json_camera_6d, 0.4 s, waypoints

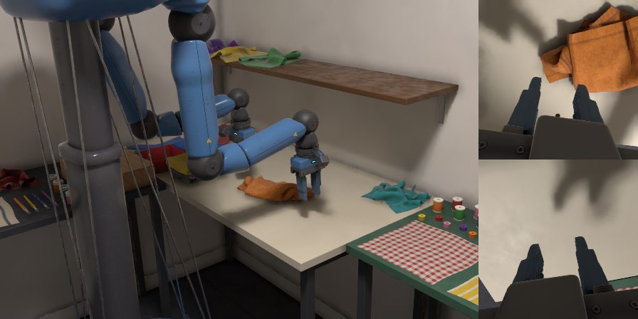R 210 99 1651, 10 92 37, 81 -29 51, 42. L 19 6 1911, 10 93 34, 58 23 -78, 42. Base. Camera 766, -5 -94 -34
{"right": {"position": [0.210, 0.099, 1.651], "rotation": [-0.576, -0.249, 0.779, 0.812, -0.288, 0.508], "gripper": 0.042}, "left": {"position": [0.019, 0.006, 1.911], "rotation": [0.810, -0.277, 0.517, 0.578, 0.228, -0.784], "gripper": 0.042}, "base": [0.000, 0.000, 0.000]}

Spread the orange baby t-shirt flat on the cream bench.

{"right": {"position": [0.197, 0.102, 1.786], "rotation": [-0.575, -0.255, 0.777, 0.816, -0.240, 0.526], "gripper": 0.042}, "left": {"position": [0.008, 0.051, 1.940], "rotation": [0.814, -0.236, 0.531, 0.579, 0.247, -0.777], "gripper": 0.042}, "base": [0.000, 0.000, 0.000]}
